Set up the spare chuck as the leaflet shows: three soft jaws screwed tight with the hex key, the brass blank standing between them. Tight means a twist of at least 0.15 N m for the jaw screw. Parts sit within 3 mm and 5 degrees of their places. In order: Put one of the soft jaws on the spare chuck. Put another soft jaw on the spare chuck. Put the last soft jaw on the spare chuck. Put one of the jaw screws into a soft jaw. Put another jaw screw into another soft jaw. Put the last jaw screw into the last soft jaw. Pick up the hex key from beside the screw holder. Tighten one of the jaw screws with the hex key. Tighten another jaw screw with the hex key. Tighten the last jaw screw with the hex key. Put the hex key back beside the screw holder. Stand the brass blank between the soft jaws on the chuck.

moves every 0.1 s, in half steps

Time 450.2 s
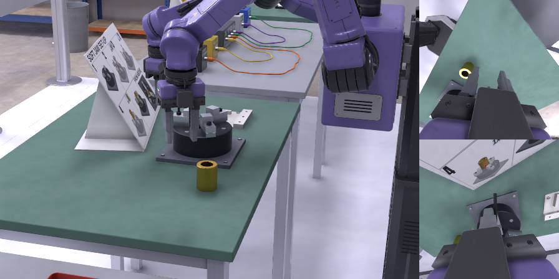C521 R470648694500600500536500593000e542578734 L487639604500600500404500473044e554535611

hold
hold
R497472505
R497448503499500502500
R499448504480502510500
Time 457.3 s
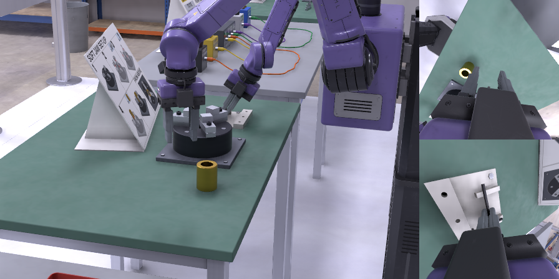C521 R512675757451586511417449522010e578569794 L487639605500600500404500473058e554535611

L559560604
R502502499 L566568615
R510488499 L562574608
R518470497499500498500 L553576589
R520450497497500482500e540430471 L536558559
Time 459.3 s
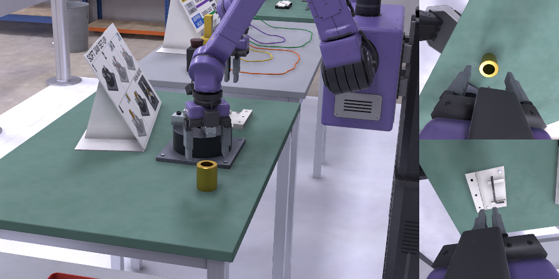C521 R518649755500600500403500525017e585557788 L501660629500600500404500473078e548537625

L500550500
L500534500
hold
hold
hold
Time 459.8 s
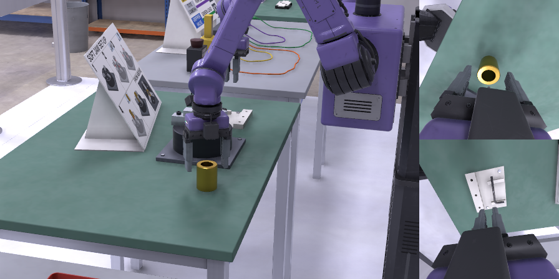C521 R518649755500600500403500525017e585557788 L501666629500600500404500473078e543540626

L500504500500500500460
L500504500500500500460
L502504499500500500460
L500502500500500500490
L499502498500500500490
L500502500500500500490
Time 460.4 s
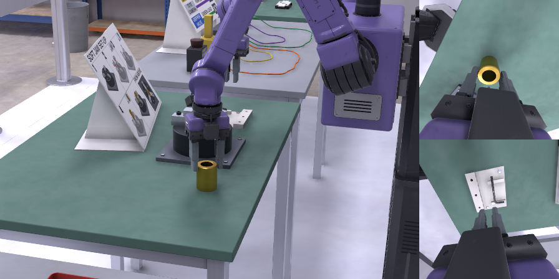C521 R518649755500600500403500525017e585557788 L501666629500600500404500473050e543540626

hold
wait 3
L500490500
L499476502e532482489
L488446524
L478420549
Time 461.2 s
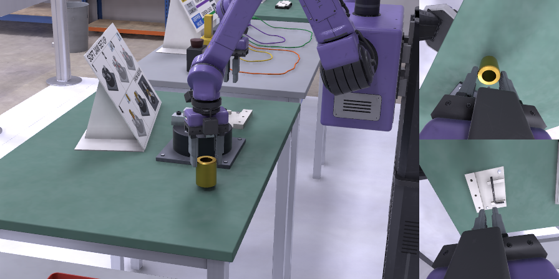C521 R517649755500600500403500525017e585557788 L500662631500600500404500473050e545539626

L470400572500500500500
L466388584
L466388590
L469392593
L476404602
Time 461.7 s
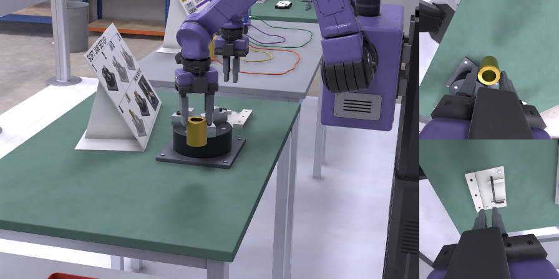C521 R517649755500600500403500525017e584557788 L494642647501600500404501473050e556535631

L485420614
L497440627
L508462637e514508544
L517478640e501510533
L521490639e492512533
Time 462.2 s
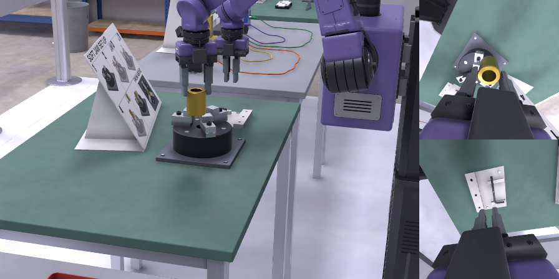C521 R517649756500600500403500525017e584557788 L494632671500600499404500473050e560536640

L521502625e487514530
L520512604e480514524
L515514571e482510511
hold
hold
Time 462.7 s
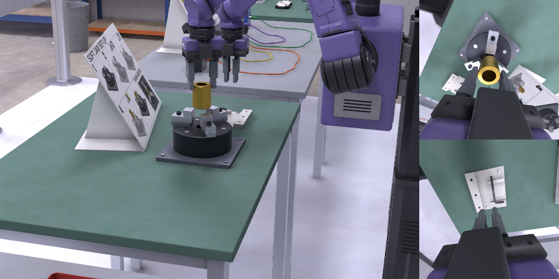C521 R517649756500600500403500525017e585557788 L497634687500600500404500473050e556539645

hold
hold
hold
hold
hold
hold
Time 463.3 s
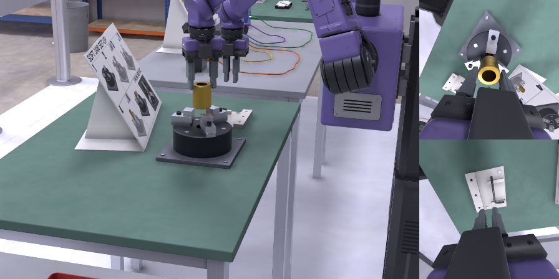C521 R517649755500600500403500525017e585557788 L497634688500600500404500473050e556539645

hold
hold
L503506497
L505514497
L505518497
L503518497
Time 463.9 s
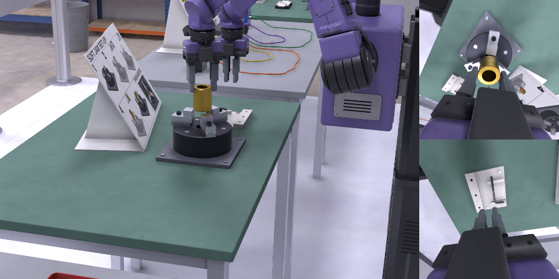C521 R517649755500600500403500525017e585557788 L497636687500600500404500473050e555539645

L501518498
L501516498
L502512499
hold
hold
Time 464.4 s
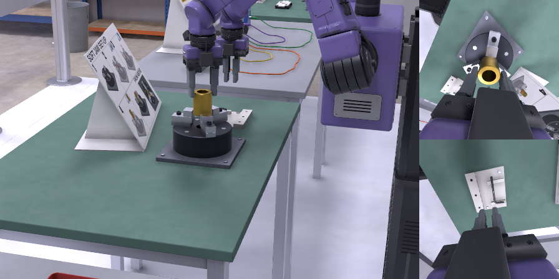C521 R517649755500600500403500525017e585557788 L497639687500600500404500473050e554540646

hold
hold
L502514499
L502528499
L501542498
L500544500
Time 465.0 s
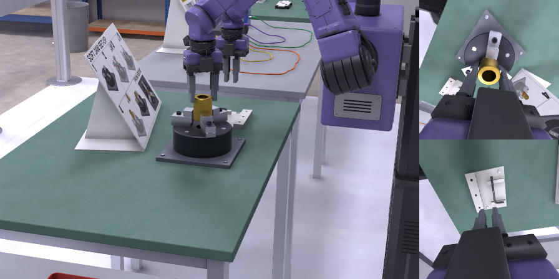C521 R517649755500600500403500525017e585557788 L497643687500600500404500473050e553541647

L500536500
L502526499
L502518499
L501512498
L501508498
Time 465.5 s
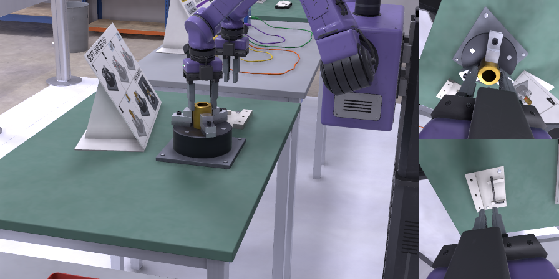C521 R518649755500600500403500525017e585557788 L497648687500600500404500473050e551543649

hold
hold
hold
L501510498500500500528
hold
hold
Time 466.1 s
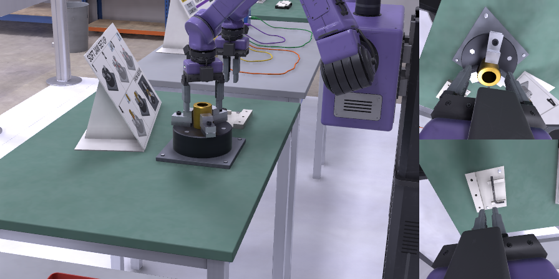C521 R518649755500600500403500525017e584557788 L497649687500600500404500473078e551543649

L500504500
L500492500
L500472500
L499458482
L495452450
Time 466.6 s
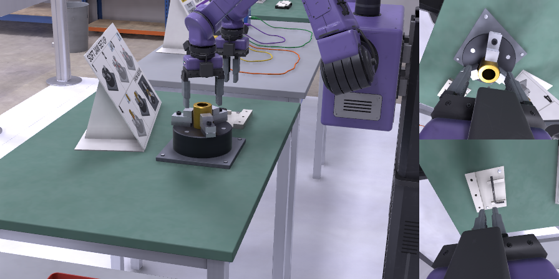C521 R518649756500600500403500525017e585557788 L497645686500600500404500473078e552542648

L492454417500500500516
L489456395
L488460387e524468419
L490460387
L490460387e521474407
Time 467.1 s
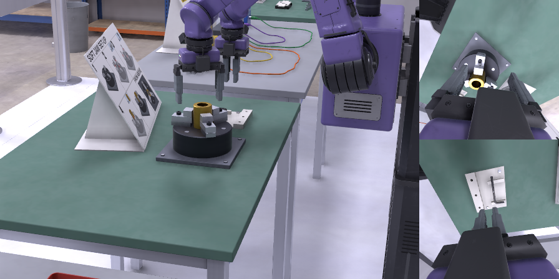C521 R518649755500600500403500525017e585557788 L495636666500600501404500473094e556536635

L492458386499500498500e497486350
L491466403e482500333
L493480436500500500500e481508366
Le490508426
hold
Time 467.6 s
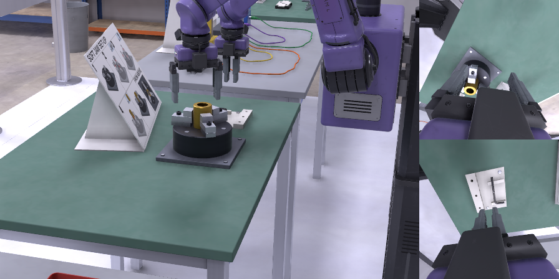C521 R517649755500600500403500525017e585557788 L494630652500600501404501473094e554535611

hold
L501502502
hold
hold
hold
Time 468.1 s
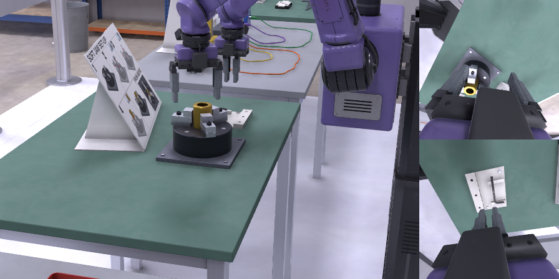C521 R518649755500600500403500525017e584557788 L494630652500600501404500473094e554535610

hold
hold
hold
hold
hold
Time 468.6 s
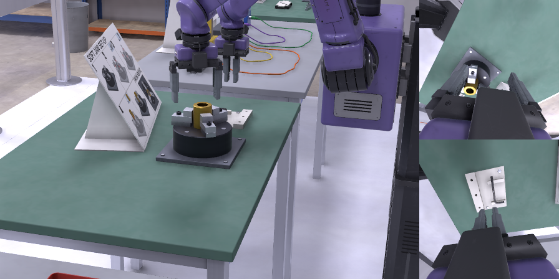C521 R518649755500600500403500525017e584557788 L494630652500600501404500473094e554535610

hold
hold
hold
hold
hold
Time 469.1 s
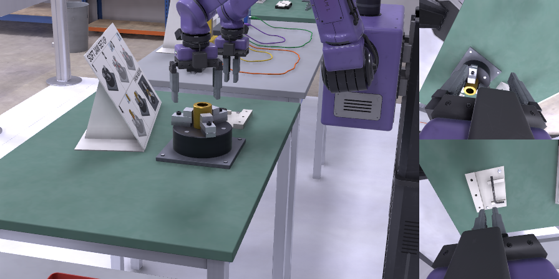C521 R518649755500600500403500525017e584557788 L494630652500600501404500473094e554535610

done
